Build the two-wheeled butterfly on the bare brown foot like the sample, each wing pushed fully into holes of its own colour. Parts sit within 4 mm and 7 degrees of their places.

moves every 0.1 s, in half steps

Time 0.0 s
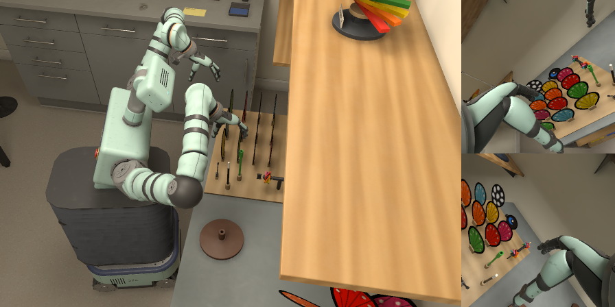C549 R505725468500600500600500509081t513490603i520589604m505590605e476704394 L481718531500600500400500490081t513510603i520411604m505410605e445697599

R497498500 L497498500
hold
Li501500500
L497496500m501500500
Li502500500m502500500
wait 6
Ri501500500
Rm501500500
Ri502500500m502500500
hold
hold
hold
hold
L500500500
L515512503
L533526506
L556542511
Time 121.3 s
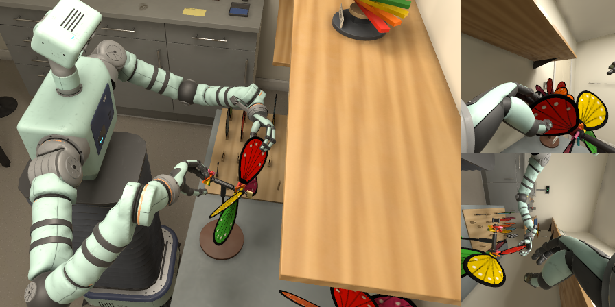C549 R490679383571567520495477597026t513520604i520559606m505558605e413698324 L527706440471543414426547548027t513480604i520441605m505441605e466729524

L522466555
L522468565503498500500
L522472575507496499500
L516496583516490500500
L507522585525484503500
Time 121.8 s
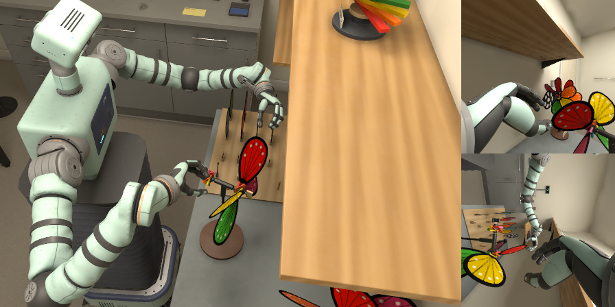C549 R490679383571567520495477597026t513520604i520559606m505558605e413698324 L533703459476551417423542548027t513480604i520441605m505441605e467722535

L500534582531482503500
L499538581533482502500
L498540579534482501500
L498540577534482501500
L500542575533482502500
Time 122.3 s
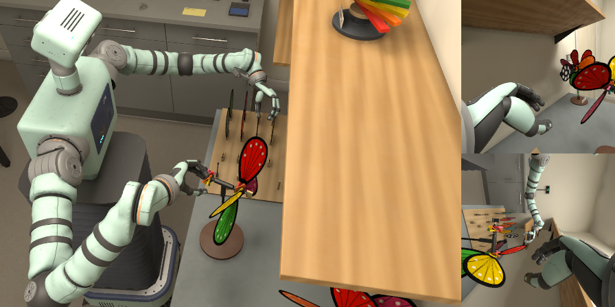C549 R490679383571567520495477597026t513520604i520559606m505558605e413698324 L534715482489574434414527544027t513480604i520441605m505441605e461719553

L500542575533482502500
L499540578533480502500
L500540575533480502500
L500542575533482502500
L500542575533482502500e481494524
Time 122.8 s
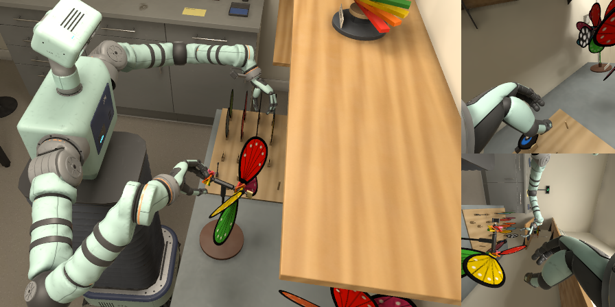C549 R490678383571567520495477597026t513520604i520559606m505558605e413698324 L535728503497591458407513534027t513480604i520441605m505441605e454714565

L501540574533482502500
L500542572533482502500
L500544575533480502500
L501544574531480500500
L499552571530484502500
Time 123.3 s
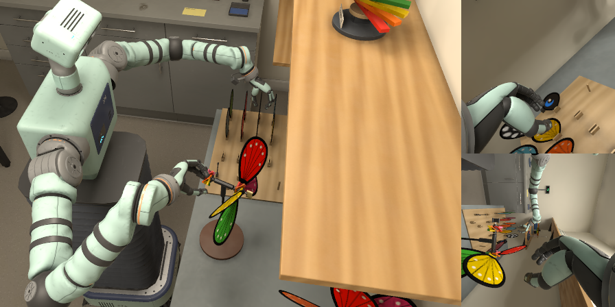C549 R490678383571567520495477597026t513520604i520559606m505558605e413698324 L536742525501599487402504519027t513480604i520441605m505441605e449713570

L501562567527486501500
L502572556518490500500
L499574542510494500500
L498560530507496499500
L498542517
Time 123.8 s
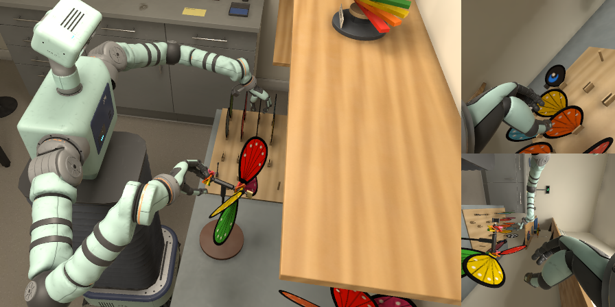C549 R490678383571567520495477597026t513520604i520559606m505558605e413698324 L536760538501600500401501512027t513480604i520441605m505441605e445718571

L498522507
hold
hold
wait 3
L499498498
hold
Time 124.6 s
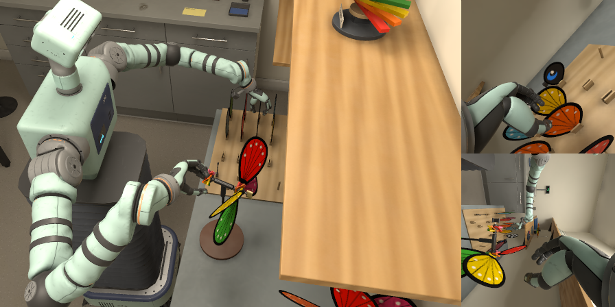C549 R490678383571567520495477597026t513520604i520559606m505558605e413698324 L536763538501600500401501512027t513480604i520441605m505441605e445719571

L499496498
hold
hold
L498518501t500498500i500503500m500502500
L498544501t500496500i500505500m500504500
L497562500i500505500m500504500
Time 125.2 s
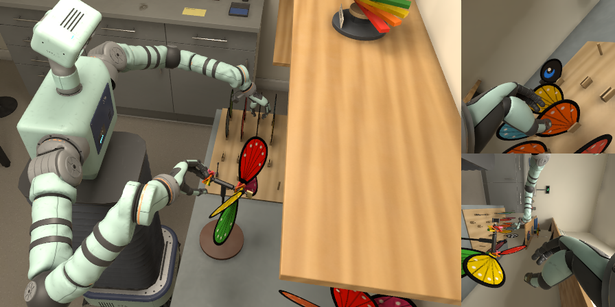C549 R490678383571567520495477597026t513520604i520559606m505558605e413698324 L536769538501600500401501512021t513478604i520444605m505444605e445722570

L497572500499500498500t500497500i500505500m500505500
L497562500t500497500i500505500m500505500
L496544501i500506500m500505500
L498520501t500497500i500506500m500505500
L498504501t500497500i500506500m500505500
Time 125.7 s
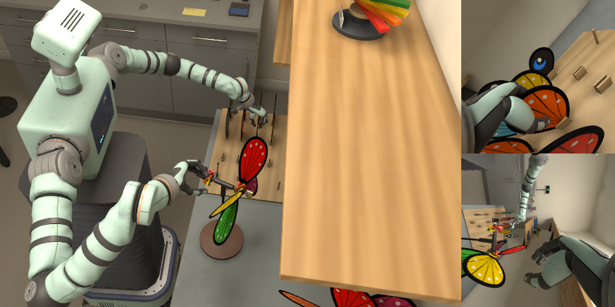C549 R490678383571567520495477597026t513520604i520559606m505558605e413698324 L536782538502600499401502512010t513474604i520452606m505451605e444728566

Lt500497500i500506500m500505500
Lt500496500i500505499m500505500
Lm500505500
Lt499496500i499502499
Lt499498501i499501500m500501500
